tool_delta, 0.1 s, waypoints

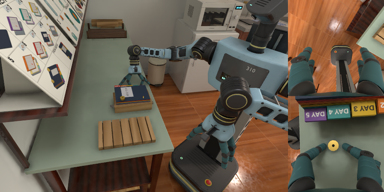R -21 641 900, 6 90 -43, -99 0 -15, 36, tips 18 -30 131, 19 22 131, -19 94 113, -19 -95 113. L 239 467 335, 0 100 0, -65 0 76, 112, tips 19 66 131, 19 -66 131, -19 -66 131, -19 66 131. Base. Camera 1449, 4 62 78, 100 -6 0

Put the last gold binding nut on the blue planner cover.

R503500493500500500502t500502500i500506501m500487509r500513509 L500500500500500500500 B499500500
